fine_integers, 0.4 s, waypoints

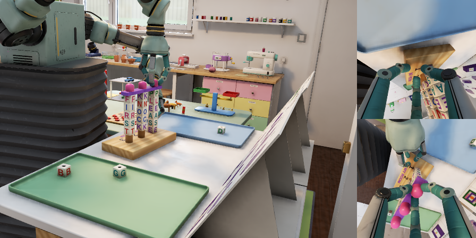R 431 -48 212, 0 0 -100, 93 -38 0, 20, tips 0 -18 145, 17 9 146, -16 5 145. L 400 3 56, 11 -60 -79, 98 18 0, 25, tips 0 19 147, 20 -12 148, -16 -9 147. Base. Camera 701 -1089 395, -16 95 -28, 98 18 5
43095,-4822,21226,-26062,-17478,-29,2004,0,-1783,14484,1717,871,14596,-1623,497,14529,40008,324,5617,16454,19821,-5683,2487,0,1910,14667,1979,-1216,14795,-1647,-942,14664,0,0,0

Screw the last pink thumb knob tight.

43066,-4796,21245,-26112,-17381,-32,2109,0,-1993,14487,1826,893,14605,-1737,516,14540,40011,306,5624,16445,19809,-5684,5903,0,3777,14671,3395,-1993,14669,-3258,-1906,14667,-3,24,2
